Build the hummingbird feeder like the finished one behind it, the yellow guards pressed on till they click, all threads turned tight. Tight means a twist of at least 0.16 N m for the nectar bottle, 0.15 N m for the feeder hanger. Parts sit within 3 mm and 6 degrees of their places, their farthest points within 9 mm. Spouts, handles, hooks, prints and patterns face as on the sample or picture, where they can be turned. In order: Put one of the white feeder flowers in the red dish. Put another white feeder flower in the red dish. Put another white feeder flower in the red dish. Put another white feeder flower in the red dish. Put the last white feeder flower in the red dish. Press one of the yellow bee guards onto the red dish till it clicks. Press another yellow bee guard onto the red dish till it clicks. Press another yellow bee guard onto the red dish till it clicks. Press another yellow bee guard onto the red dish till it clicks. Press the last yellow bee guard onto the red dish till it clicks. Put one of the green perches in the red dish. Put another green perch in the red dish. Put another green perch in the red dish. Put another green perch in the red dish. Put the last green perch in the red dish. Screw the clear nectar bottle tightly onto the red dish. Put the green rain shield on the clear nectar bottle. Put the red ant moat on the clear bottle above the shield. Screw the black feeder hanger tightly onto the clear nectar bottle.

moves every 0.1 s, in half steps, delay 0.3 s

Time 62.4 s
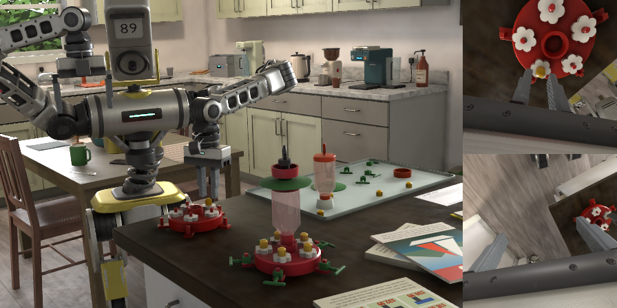C513 R403549599500600500593500536110e334513608 L476605592500600500414500551025e526538644

hold
hold
hold
L500502500
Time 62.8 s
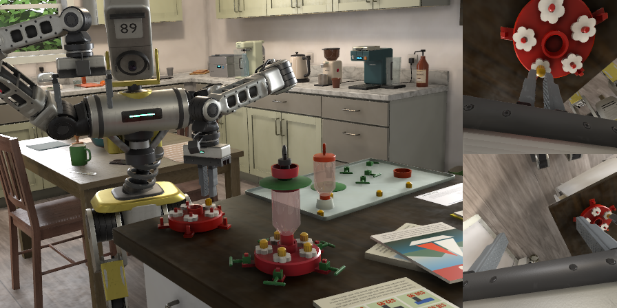C513 R403549599500600500593500536110e334513608 L476605592500600500414500551000e526538644

L500508500
L500516500
L500518500
L500518500
L500526500
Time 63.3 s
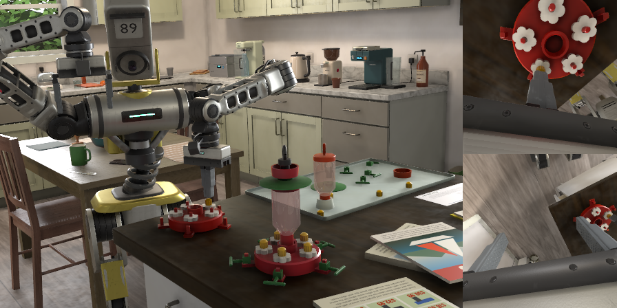C513 R403549599500600500593500536110e334513608 L476607592500600500414500551000e526539644

L500532500
hold
L502532501
hold
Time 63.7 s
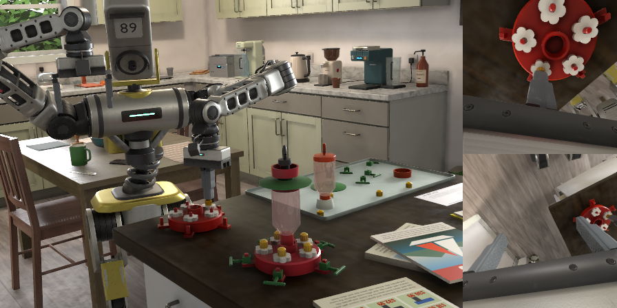C513 R403549599500600500593500537110e334513608 L476607592500600498414501551000e526539644

hold
L502516501e497500497
L502500501e498492501
L510480503502496501500e503490509
L522462509498488499525e513482525
L548460521496480501500e530482547
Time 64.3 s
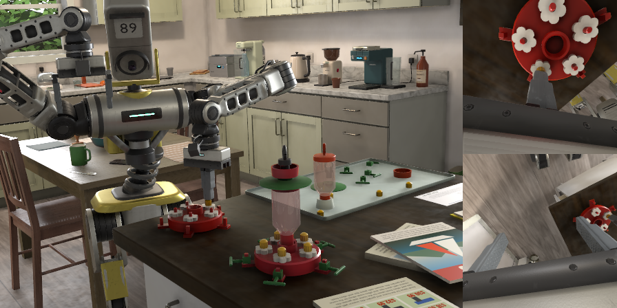C513 R403549599500600500593500536110e334513608 L476607592500600499414500551000e526538644

L572470530494474500500
L588482535494470500500
L593490537494470500500
L595494537494468500500
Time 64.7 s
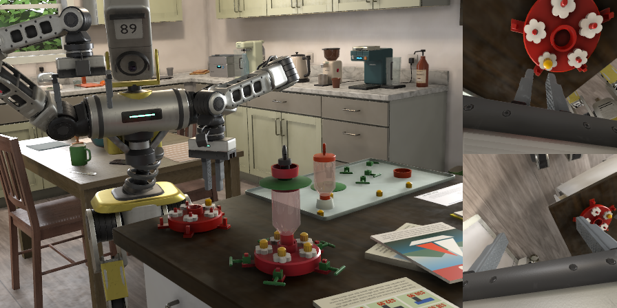C513 R403549599500600500593500536110e334513608 L484600595500600497409501541025e532535654

L595496537494468500500
L595498539496468499500e529518582
L595500539496468499500e522520578
L595502537494468500500e518528577
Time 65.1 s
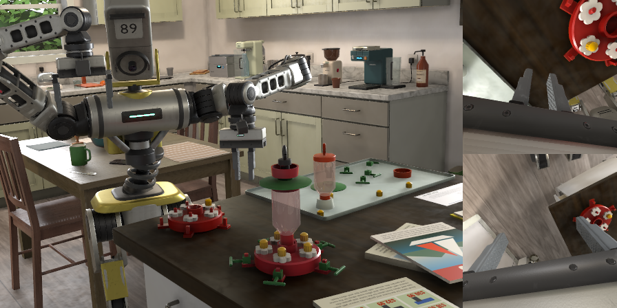C513 R403549599500600500593500536110e334513608 L504598603501600492402502518025e542539672

L595506537494468500500
L595510537494468498500
L595512537494470498500
L593520539494470500500
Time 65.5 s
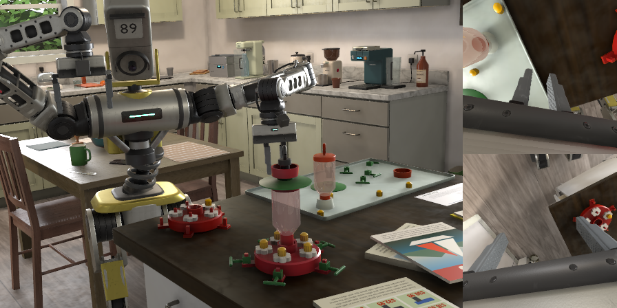C513 R403549599500600500593500536110e334513608 L526598612503599488400502493025e546545690

L589532536494468500500
L577546530494468498500
L559554524494472498500
L535548515496480499500
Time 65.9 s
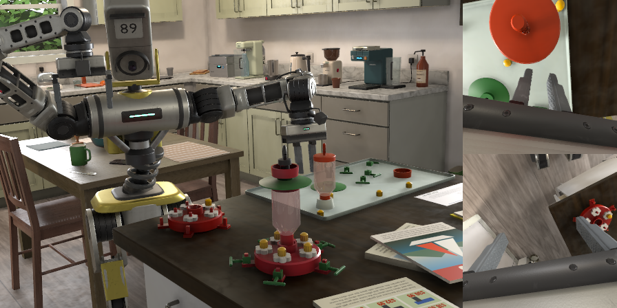C513 R403549599500600500593500536110e334513608 L546602621506599484405501470025e547554703

L517538505498488499500
L504520499498494499500
L500506500
hold
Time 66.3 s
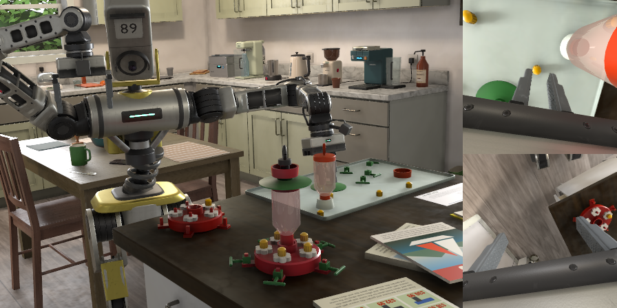C513 R403549599500600500593500536110e334513608 L557612625509598482412500453025e546558707

hold
L500510500
L500522500
L500526500
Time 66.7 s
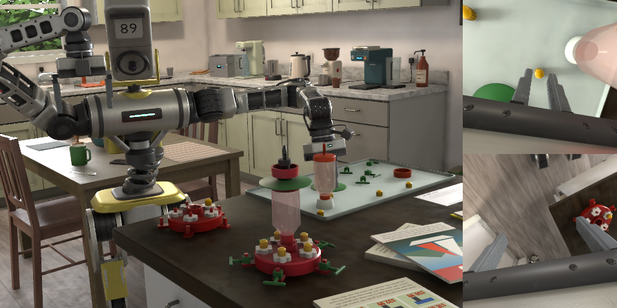C513 R403549599500600500593500536110e334513608 L558614625510598481413500451025e546558707

L500522500
L500514500
L500504500501500498500
hold
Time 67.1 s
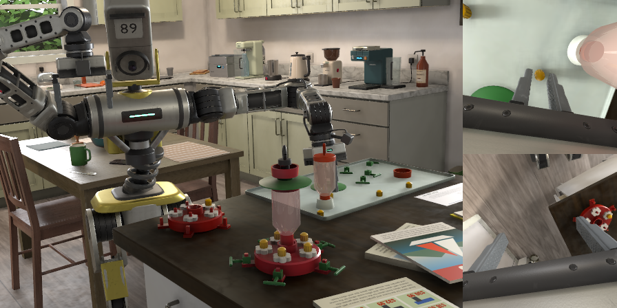C513 R403549599500600500593500536110e334513608 L558618625510598482413500451025e546559707

L500498500500500500482
L500500500
hold
hold
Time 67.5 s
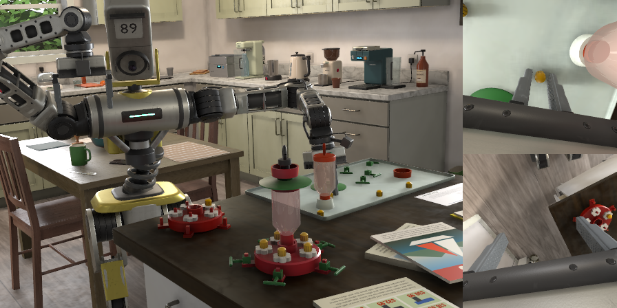C513 R403549599500600500593500536110e334513608 L558619625511598482413500451025e546559707

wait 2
L498486499
L497468497
L485448489
L468436482e501478484
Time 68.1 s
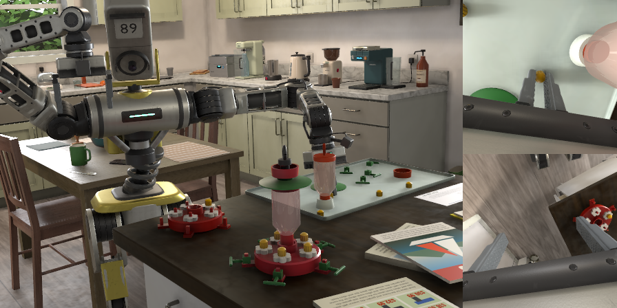C513 R403549599500600500593500536110e334513608 L558619625510598482413500451014e546559707

L449438470e503468470
L433448459e503462457
L420462453
L415474451
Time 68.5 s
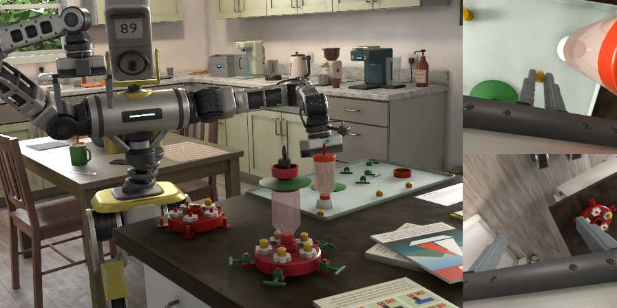C513 R403549599500600500593500536110e334513608 L553607622511598481413500451014e547554704

L415484451
L415488449
L413494448e484462424
L413498448e478462422
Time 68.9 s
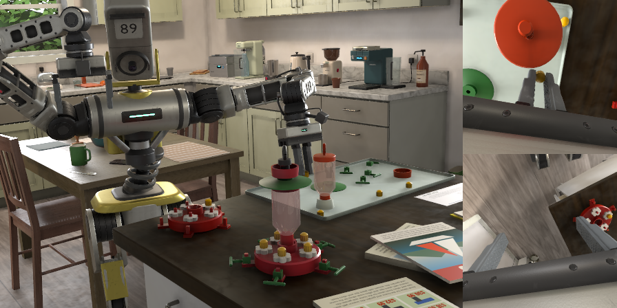C513 R403549599500600500593500536110e334513608 L535600612511598482413501451014e546546690

L413498448
L413500448
L413502448
L413504448
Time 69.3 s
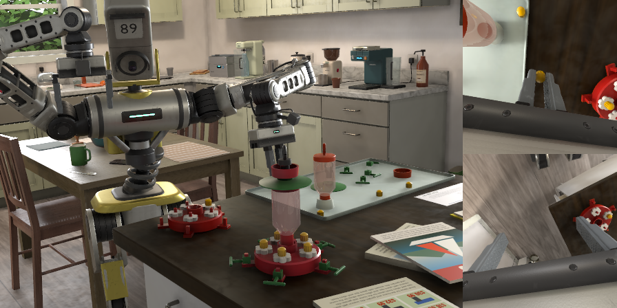C513 R403549599499600500593500536110e334513608 L516598600511598482413501451014e542538673

L415508449e451484422
L417510450e446488425
L422516453e448498432
L431522460e450504439
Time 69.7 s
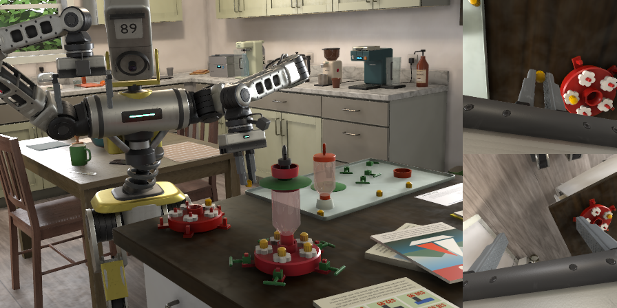C513 R403549599499600500593500536110e334513608 L497599589511598482413500451014e532535654

L452524473
L476524484
L492516493
hold
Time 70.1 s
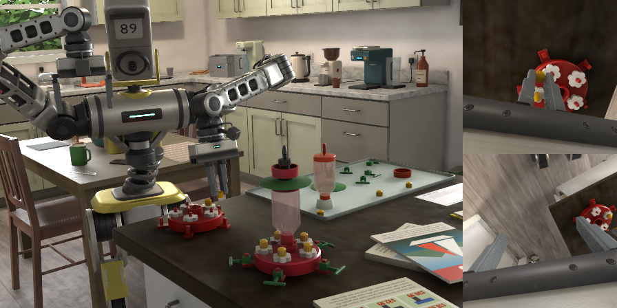C513 R403549599499600500593500537110e334513608 L480603579511598482413500451014e522535641

hold
hold
L499508502
L499516502
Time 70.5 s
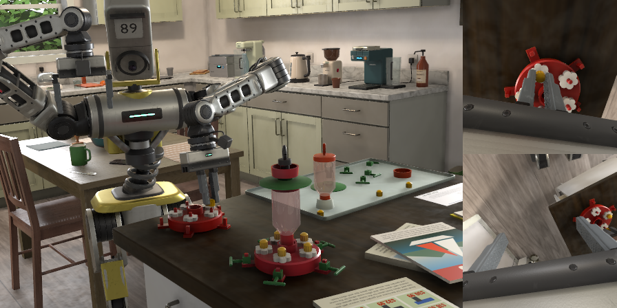C513 R403549599500600500593500536110e334513608 L478606578510598481413500451014e521536640

L499522502
L499524502
L500528500
L500524500
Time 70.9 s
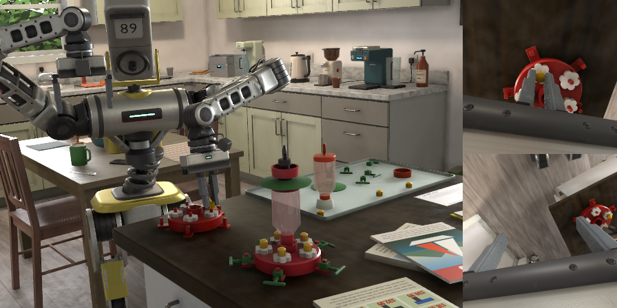C513 R403549599500600500593500536110e334513608 L478608578510598481413500451014e521537640

L500526500
hold
hold
L500512500
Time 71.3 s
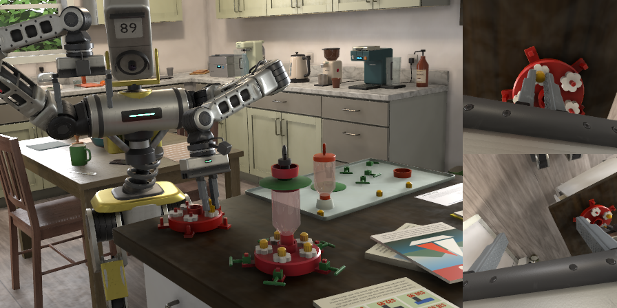C513 R403549599500600500593500537110e334513608 L478610578511597480413500451015e521538639

L500502500503500503510
L500500500
L500498500
hold
L500496500
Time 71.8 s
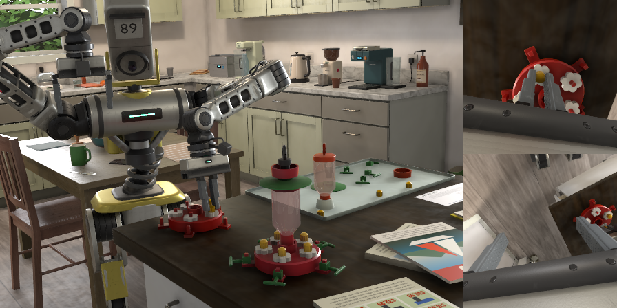C513 R403549599500600500593500536110e334513608 L478610578510598481413500451024e521538639

L500484500
L504470501
L515464511502500501500
L532468524
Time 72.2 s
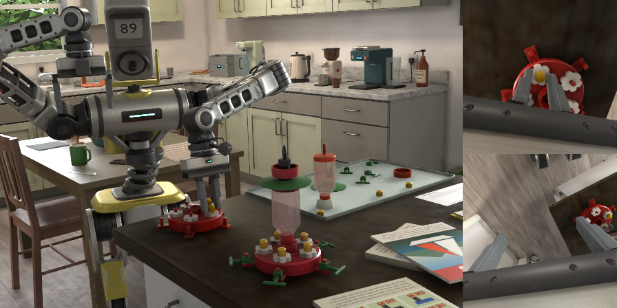C513 R403549599500600500593500536110e334513608 L478609579510598481413499451024e521537640

L556476542504500501500
L572484558504500501500
L581492564504500501500e555502580
L583498565506500502500e552508583
